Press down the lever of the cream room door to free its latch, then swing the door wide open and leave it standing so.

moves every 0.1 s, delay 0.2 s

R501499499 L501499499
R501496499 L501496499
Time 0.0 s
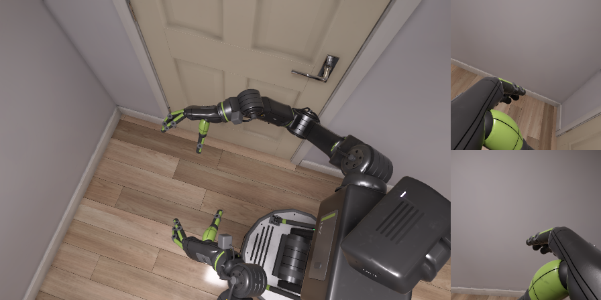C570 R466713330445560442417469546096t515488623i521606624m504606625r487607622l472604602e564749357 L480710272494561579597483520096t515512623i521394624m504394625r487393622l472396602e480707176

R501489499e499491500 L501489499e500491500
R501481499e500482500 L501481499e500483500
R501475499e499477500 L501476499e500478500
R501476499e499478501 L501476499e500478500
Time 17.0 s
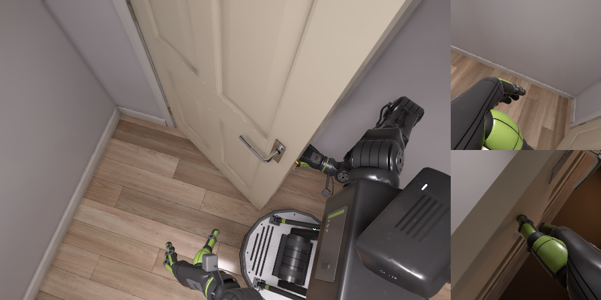C570 R554793342430563534444422529000t566595579i523581605m505584611r487578606l469568591e635722353 L478694257498569572593475526096t515512623i521394624m504394625r487393622l472396602e484689164

R464497464497498499500
R463496465497497499500t500500501
R462496466497497499500t499500500
R461496467497497499500
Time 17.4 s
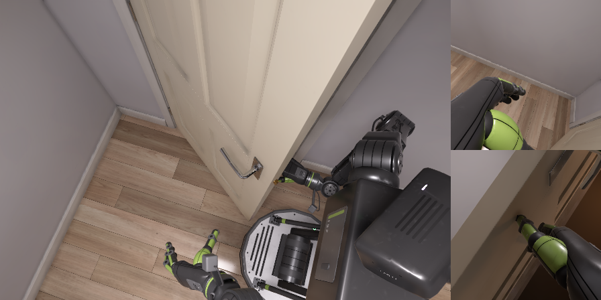C570 R538793326430566528442425531000t565595580i523581605m505584611r487578606l469568591e632732346 L478694257498569572593475526096t515512623i521394624m504394625r487393622l472396602e484689164

R460495468496497499500
R459494470496497499500
R458495471497497499500t501500500e475523480
R458495472498497499500e471522480
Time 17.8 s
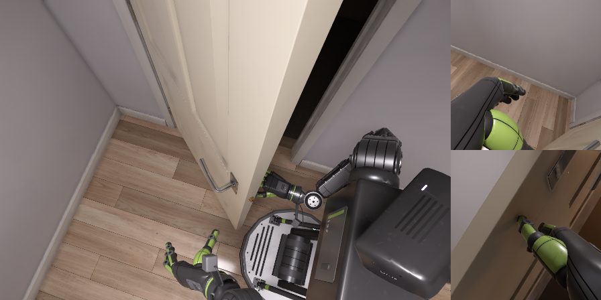C570 R520791311430568522439427532000t564596580i523581605m505584611r487578606l469568591e626744336 L478694257498569573593475526096t515512623i521394624m504394625r487393622l472396602e484689164

R457494474497497499500
R456493475497497499500
R455493477497497499500
R455492479498497498500
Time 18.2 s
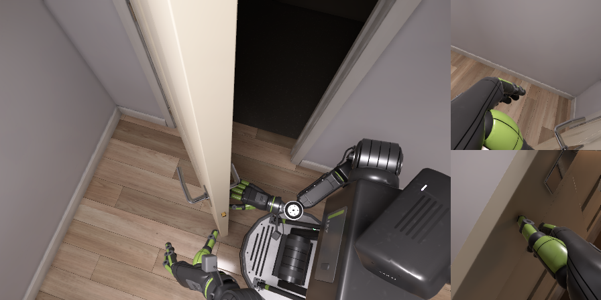C570 R501789299430570516437430532000t564596580i523581605m505584611r487578606l469568591e614753326 L478694257498569573593475526096t515512623i521394624m504394625r487393622l472396602e484689164

R454492480498498498500
R454492481497498499500
R454491482497497499500
R453491484498497499500e455501489
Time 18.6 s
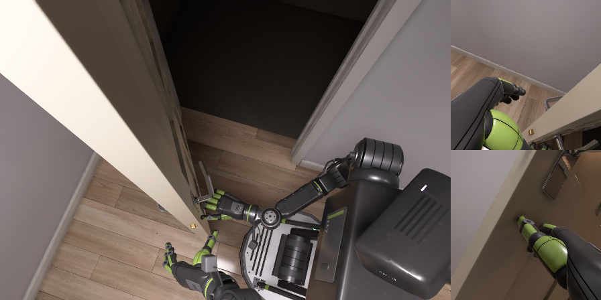C570 R480786289431572511434432533000t564596580i523581605m505584611r487578606l469568591e597760316 L478695257498569573593475526096t515512623i521394624m504394625r487393622l472396602e484689164

R452490486498497499500
R453490487497497499500
R453490489497496499500
R453489490498496499500
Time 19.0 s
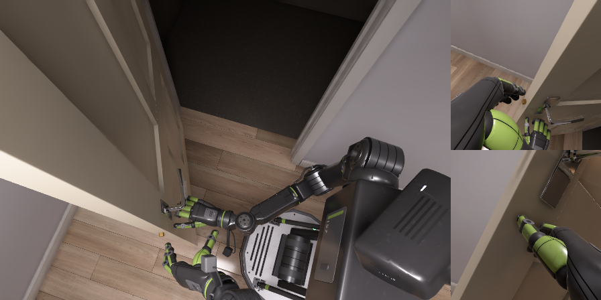C570 R461783283432573506432434532000t565596580i523581605m505584611r487578606l469568591e577761310 L478695257498569573593475526096t515512623i521394624m504394625r487393622l472396602e484689164

R452488491498497499500e448481500
R453488492497497499500e444474509
R456489495498496499500e447470510
R462490498498497499500e455470506
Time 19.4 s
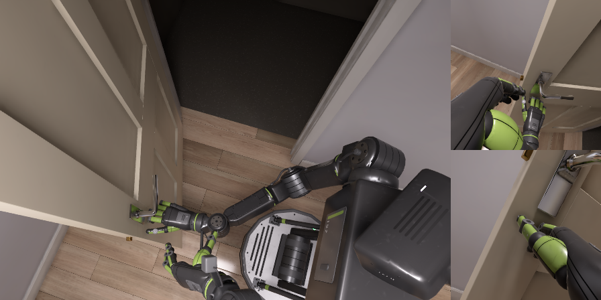C570 R436778277433575499429437531000t565596580i523581605m504583611r487578606l469568591e557755307 L478694257498569573593475526096t515512623i521394624m504394625r487393622l472396602e484689164

R467490499498497499500e462471501
R473491499e469474497
R478492500499498499500e475477495
R484494500e482482494
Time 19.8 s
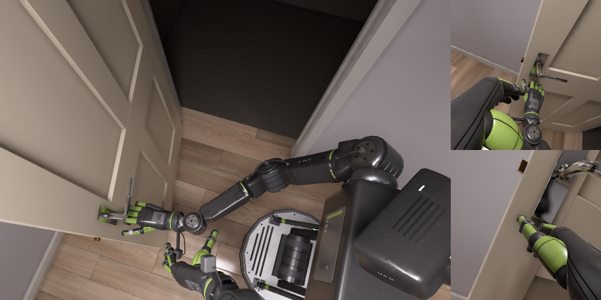C570 R419774275435575493426439529000t565596580i523581605m504584611r487578606l469568591e536742310 L478695257498569573593475526096t515512623i521394624m504394625r487393622l472396602e484689164

R489495501e487487495
Re493493496
R500498501
hold
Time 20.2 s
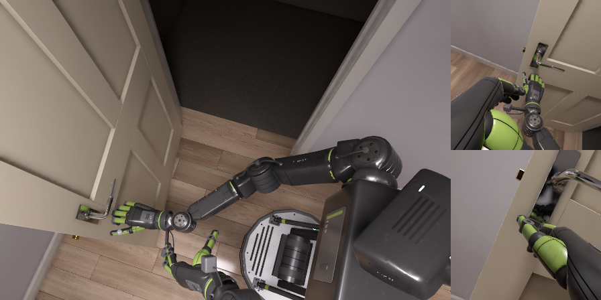C570 R412772275435576492425440528000t565596580i523581605m504584611r487578606l469568591e528734308 L478695257499569573593475526096t515512623i521394624m504394625r487393622l472396602e484689164

hold
hold
hold
hold
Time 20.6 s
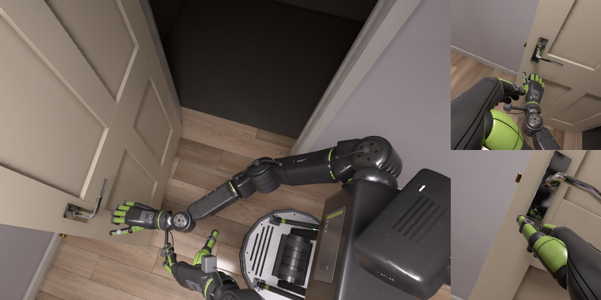C570 R412773275436576492425440528000t565596580i523581605m504584611r487578606l469568591e528733308 L478695257498569573593475526096t515512623i521394624m504394625r487393622l472396602e484689164

R502498501
hold
hold
hold
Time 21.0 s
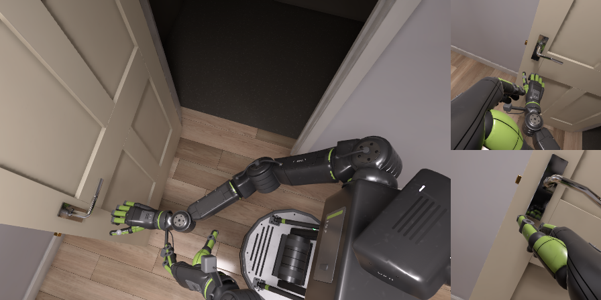C570 R412772275435576492425440528000t565596580i523581605m504584611r487578606l469568591e528733308 L478695257499569573593475526096t515512623i521394624m504394625r487393622l472396602e484689164

R511499500e504503510
R521499499e509508519
R531499497e517515520
R537499495e522518518
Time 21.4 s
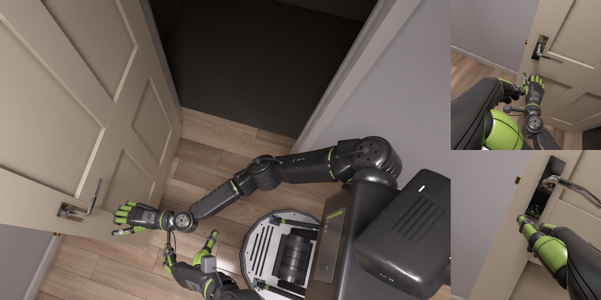C570 R415773275435576492425440528000t565596580i523581605m504584611r487578606l469568591e528734310 L478695257499569573593475526096t515512623i521394624m504394625r487393622l472396602e484689164

R535499496
R529499497
R521499498
R515499498
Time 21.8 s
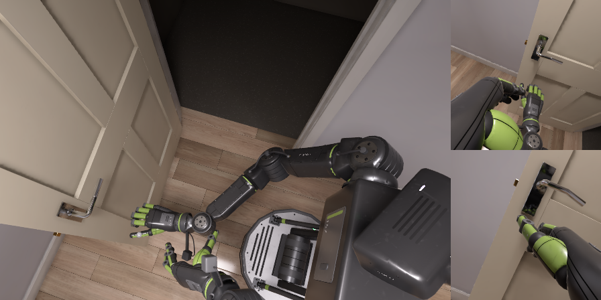C570 R430772273435576492426440528000t565596580i523581605m504584611r487578606l469568591e537741318 L478694257499569573593475526096t515512623i521394624m504394625r487393622l472396602e484689164

R508499499
R503499500
hold
hold
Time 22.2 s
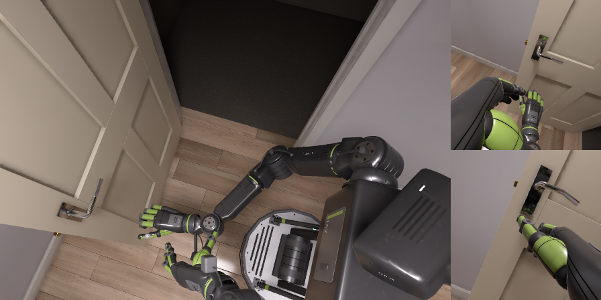C570 R435772272435576492426439528000t565596580i523581605m504584611r487578606l469568591e541744321 L478695257499569573593475526096t515512623i521394624m504394625r487393622l472396602e484689164

hold
hold
hold
hold
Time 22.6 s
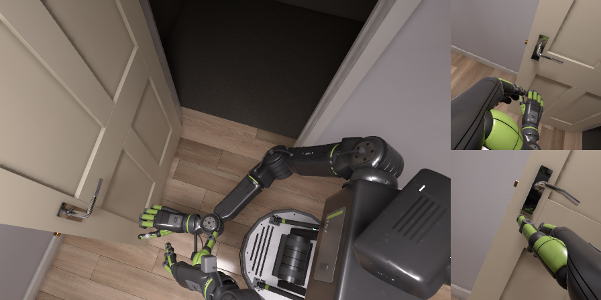C570 R435772272435576492425440528000t565596580i523581605m504584611r487578606l469568591e541744321 L478695257499569573593475526096t515512623i521394624m504394625r487393622l472396602e484689164

hold
hold
hold
hold
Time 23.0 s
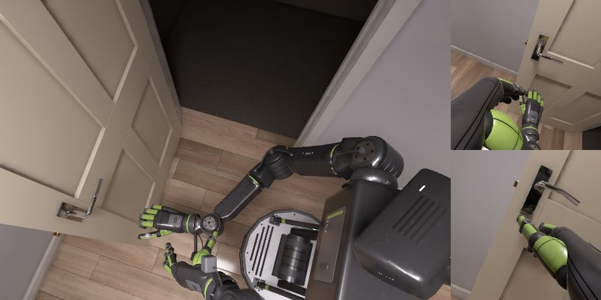C570 R435772272435576492425440528000t565596580i523581605m504584611r487578606l469568591e541744321 L478695257499569573593475526096t515512623i521394624m504394625r487393622l472396602e484689164

done
